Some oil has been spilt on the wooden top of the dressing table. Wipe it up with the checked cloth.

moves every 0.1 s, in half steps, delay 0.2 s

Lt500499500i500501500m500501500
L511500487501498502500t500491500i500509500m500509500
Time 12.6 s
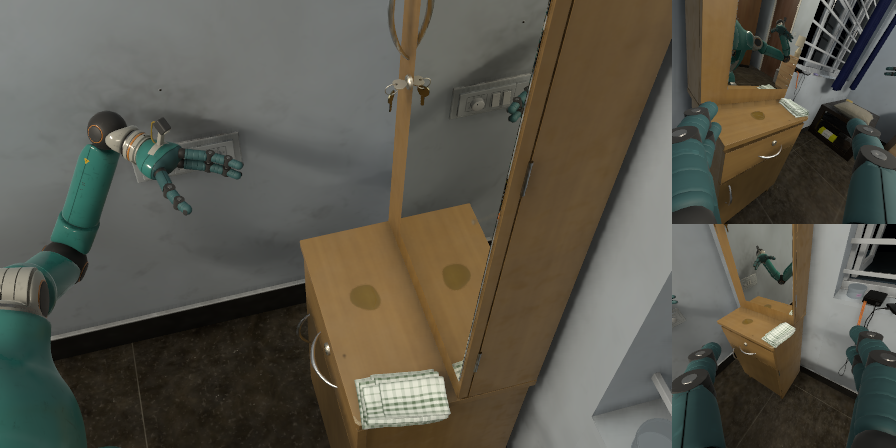C553 R475763335561533572576500435126t500425646i512574647m488574647e452802248 L441794487585507448451472417126t500575645i512426647m488426647e362852484

L527500471505496504500t500488500i500512500m500512500
L547502449508492507500t500489500i500511500m500511500
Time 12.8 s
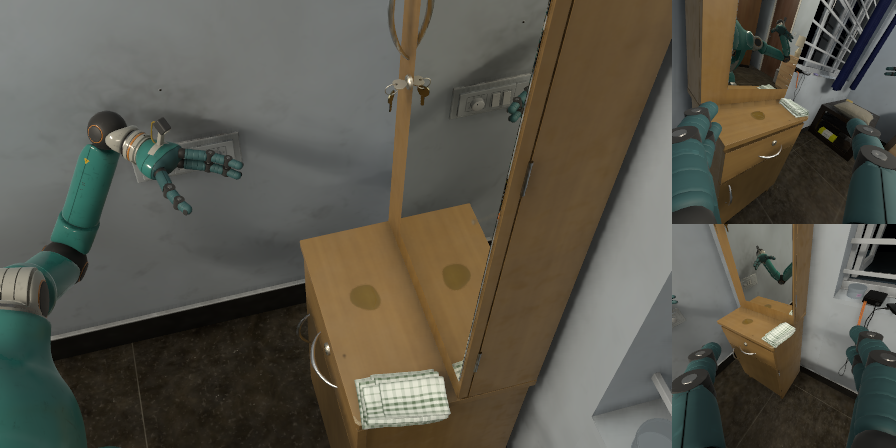C553 R475763335561533572576500435126t500425646i512574647m488574647e452802248 L441794486585507448452472417126t500573646i512428647m488428647e362852484

L565504432510490510500t500491500i500510500m500510500
L574504423511488512500t500493500i500504500m500504500
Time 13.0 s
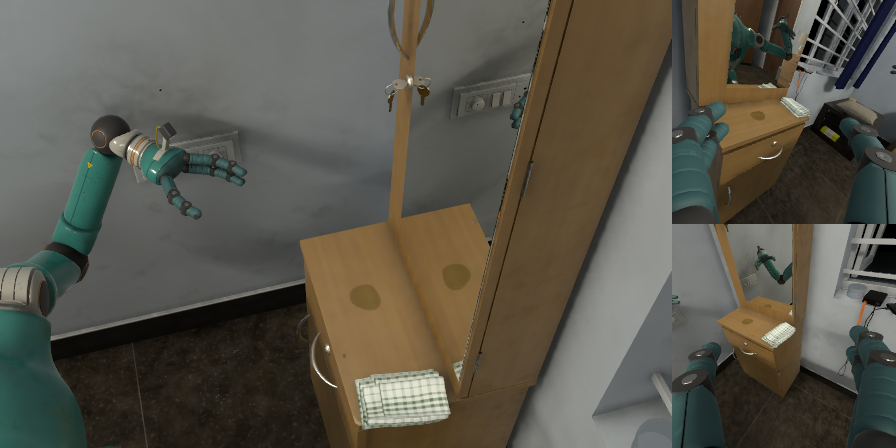C553 R475763335561533572576500435126t500425646i512574647m488574647e452802248 L446795481586511451455474415110t500564646i512437647m488437647e363851485

L575504420513488511500i500504500m500504500e536474524
L575504417513488511500t500503500e548466528
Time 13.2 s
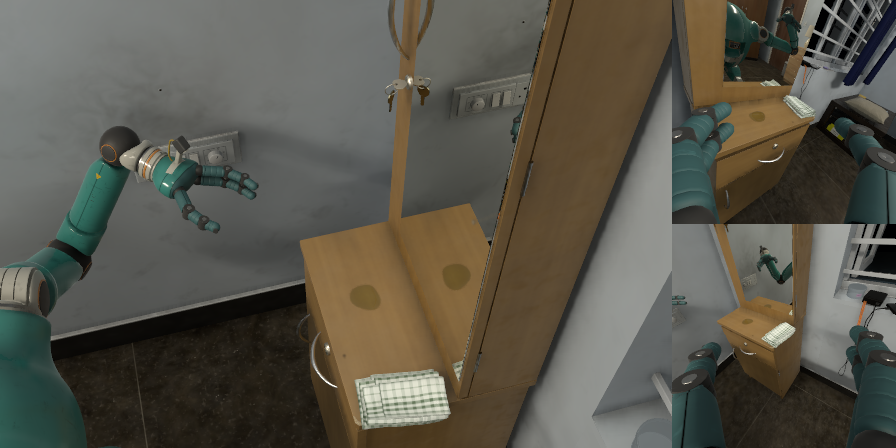C553 R475763335561533572576500435126t500425646i512574647m488574647e452802248 L455795473588517455460475412101t500559646i512442647m488442647e365849487

L576506419512486514500t500494502i500510501m500510501e559456532
L578508418512486514500t500499500i500500499m500500499e574448530
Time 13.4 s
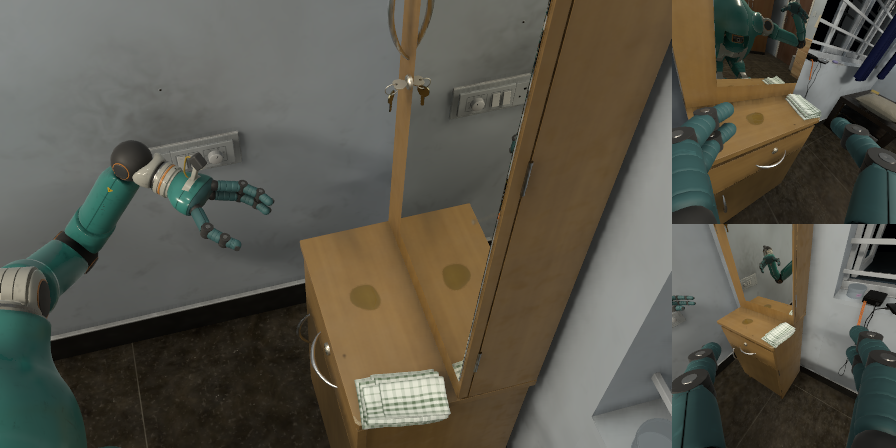C553 R475763335561533572576500435126t500425646i512574647m488574647e452802248 L463796464589523460465478409099t500558646i512443647m488443647e370846490

L576508419511488512500t500491500i500507500m500507500e589446524
L576510419511488512500t500501498i500497499m500497499e604444514
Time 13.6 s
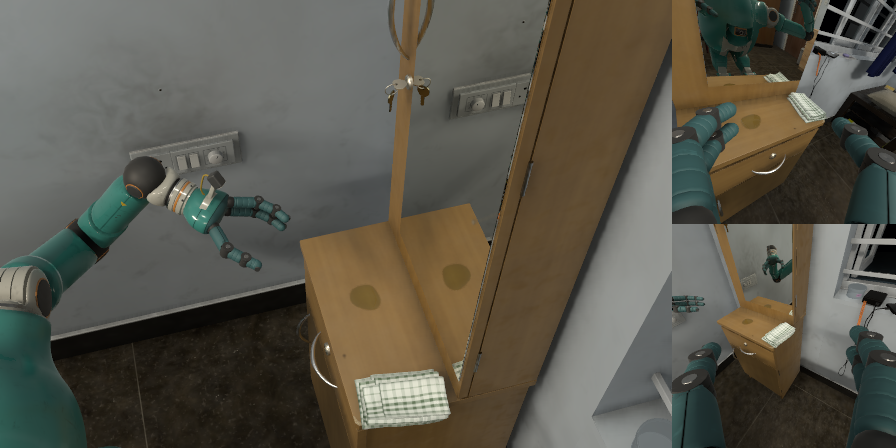C553 R475763335561533572576500435126t500425646i512574647m488574647e452802248 L471797456589530466471480406092t500556647i512447647m488447647e377840493

L577512421514488513500t500502499i500498500m500498500e614446496
L577514421514488513500e622452476
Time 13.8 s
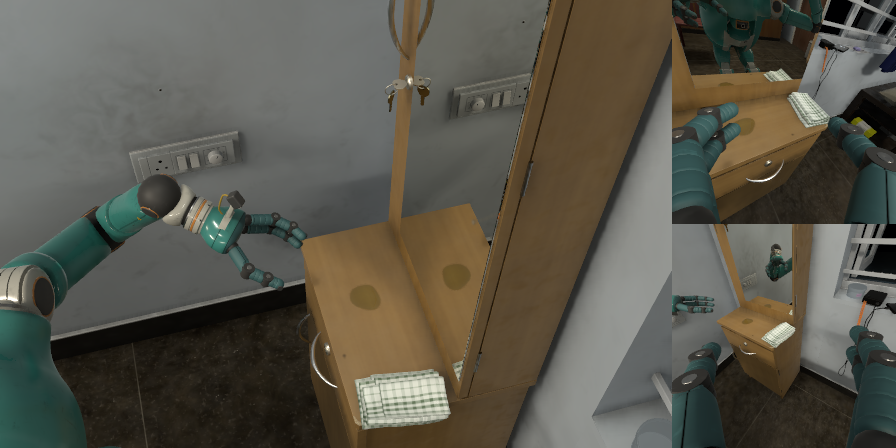C553 R475763335561533572576500435126t500425646i512574647m488574647e452802248 L480798447589535472476483404088t500553646i512448647m488448647e388834495

L579516420512488514500e627462457
L580520422512488514500e623470441
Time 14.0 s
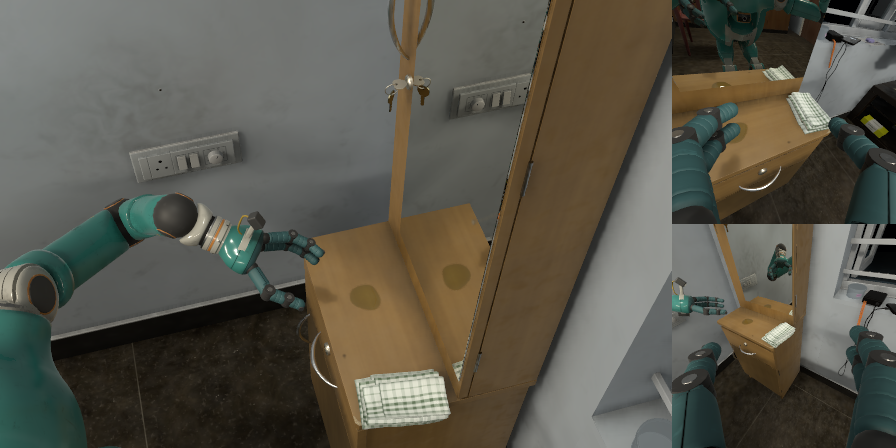C553 R475763335561533572576500435126t500425646i512574647m488574647e452802248 L488800439589540478482487403094t500556646i512445647m488445647e401829493

L580522422514486513500e614474430
L578524425513486511500e601478422
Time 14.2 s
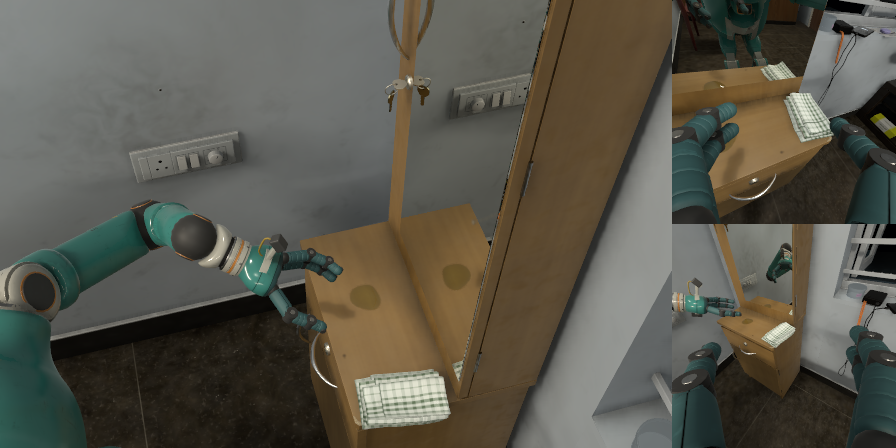C553 R475763335561533572576500435126t500425646i512574647m488574647e452802248 L495802433588544482485490402095t500557646i512445647m488445647e408827490

L578530427511488512500e587482418
L578540430512488514500e573484416
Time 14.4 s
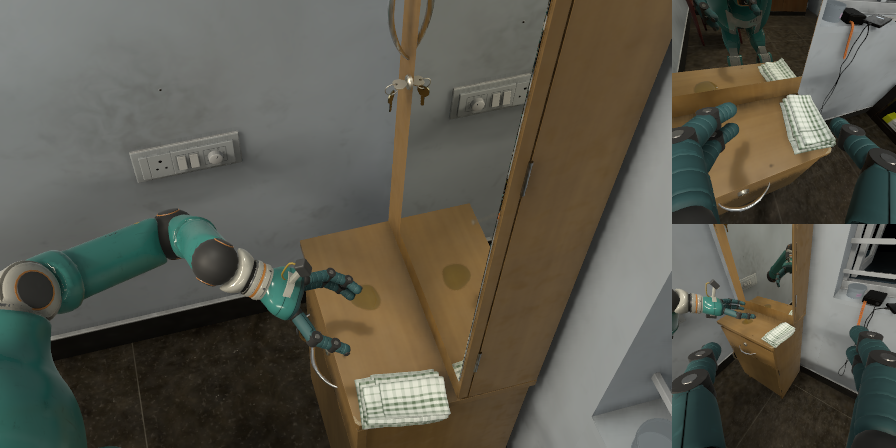C553 R475763335561533572576500435126t500425646i512574647m488574647e452802248 L503804425586549489491494401095t500557646i512445647m488445647e421824483

L575548433514488513500e561472428
L563554449511490512500e544470448
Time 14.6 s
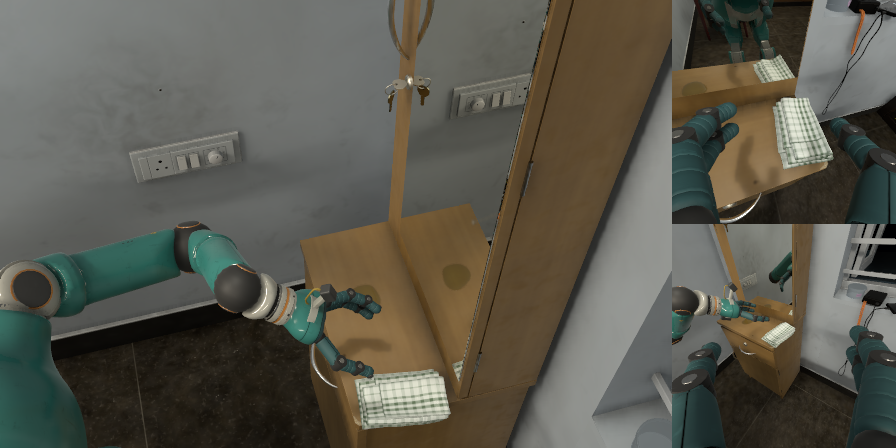C553 R475763335561533572576500435126t500425646i512574647m488574647e452802248 L514809416584555497497499400095t500557646i512445647m488445647e434822469

L545556470509492509500e526474472
L525540488506494506500e512480489
